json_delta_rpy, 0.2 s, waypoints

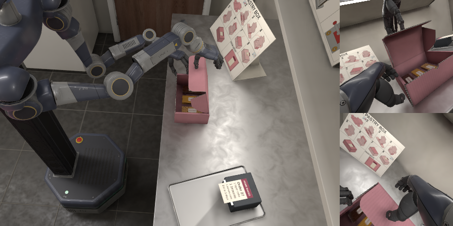R 688 137 240, 3 1 -100, 96 28 3, 70, tips 15 4 125, 21 89 125, 4 89 125, -12 89 121, -27 91 109. L 591 234 74, 37 -44 -82, -86 18 -48, 50, tips 15 -15 124, 20 -79 125, 4 -80 125, -12 -80 121, -28 -82 109. Base. Camera 540 -717 1130, 0 56 -83, 100 3 2

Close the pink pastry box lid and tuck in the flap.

{"right": {"position": {"x": -7.8, "y": 0.4, "z": -19.8}, "rotation": {"roll": -1.1, "pitch": 3.8, "yaw": 0.0}, "thumb": {"thumb_x": 0.0, "thumb_y": 0.3, "thumb_z": 0.0}, "middle": {"middle_x": 0.0, "middle_y": 0.3, "middle_z": -0.3}, "ring": {"ring_x": 0.0, "ring_y": 0.2, "ring_z": 0.0}, "little": {"little_x": 0.1, "little_y": 0.2, "little_z": 0.1}}, "left": {"position": {"x": -2.4, "y": -1.4, "z": -19.3}, "rotation": {"roll": 1.0, "pitch": 3.1, "yaw": -0.2}, "grip": 0.36, "thumb": {"thumb_x": -0.1, "thumb_y": -0.1, "thumb_z": 0.0}, "index": {"index_x": -1.5, "index_y": 20.5, "index_z": -3.7}, "middle": {"middle_x": 0.0, "middle_y": 0.7, "middle_z": 0.3}, "little": {"little_x": 0.3, "little_y": 0.7, "little_z": 0.1}}, "base": {"forward": -0.1, "left": -0.1, "turn_left": 0.0}}
